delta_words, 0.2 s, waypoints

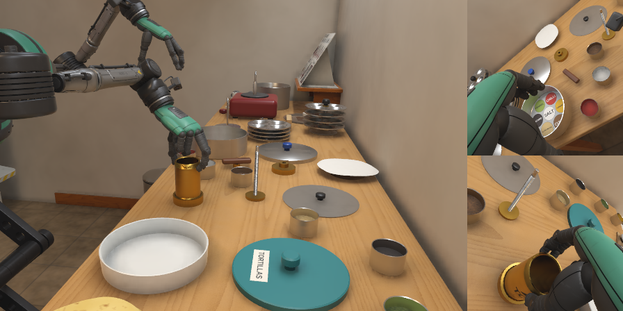R -103 286 812, -1 100 -1, 90 0 -44, 58, tips 17 12 124, 24 84 125, 6 85 125, -10 43 56, -22 42 51. L -218 89 1109, 0 100 0, -99 0 13, 96, tips 15 12 123, 21 -106 124, 4 -106 125, -13 -107 122, -28 -104 102. Base. Camera 384, 1 31 95, 100 -2 0

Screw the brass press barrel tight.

R left 2 ccw 24 tipleft 1 open 16t499490500i500509500m500509500r500500503l500499504 L near 1 B500500500
